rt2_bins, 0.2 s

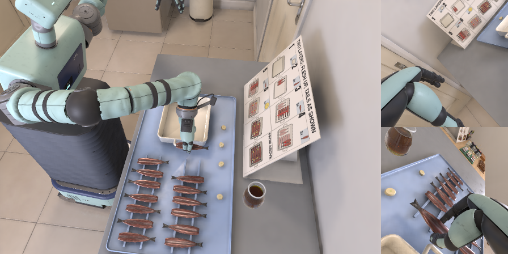R 623 -193 73, 1 5 -100, 7 -100 -5, 12, tips 13 22 104, 12 56 105, 6 36 58. L 433 323 225, 0 0 -100, -100 0 0, 81, tips 13 10 103, 18 -89 104, 3 -90 105. Base. Camera 724 -654 827, -12 58 -81, 98 20 0

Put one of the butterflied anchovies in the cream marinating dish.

0 118 162 130 142 129 128 255 128 128 128 128 128 128 128 128 128 128 128 128 128 128 128 0 128 128 128 128 128 128 128 128 128 128 128 128
